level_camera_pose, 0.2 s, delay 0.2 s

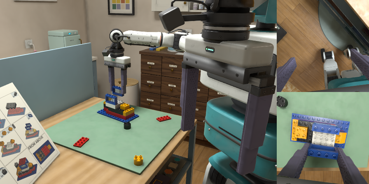R -98 386 1143, 0 100 0, -78 0 62, 63. L 122 209 359, 0 100 0, -42 0 91, 128. Base. Camera 1354, 0 33 94, 100 0 0
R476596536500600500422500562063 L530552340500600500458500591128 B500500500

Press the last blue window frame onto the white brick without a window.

R475603536500600500422500562053
